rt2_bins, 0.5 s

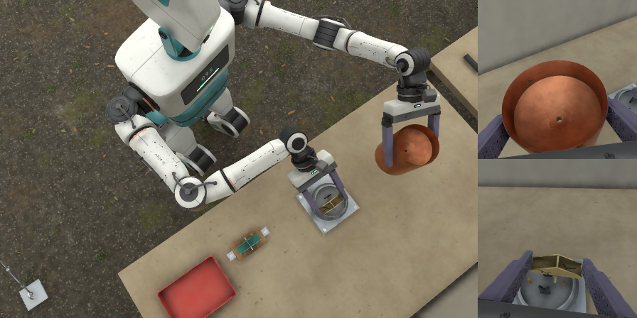R 670 -40 948, 78 -12 -61, -25 -96 -15, 79. L 742 184 1049, 64 -45 -62, -58 -82 0, 115. Base. Camera 522 -301 1927, -15 19 -97, 76 65 0

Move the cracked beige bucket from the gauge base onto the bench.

0 134 40 119 109 134 128 102 128 128 128 128 128 128 52 128 128 128
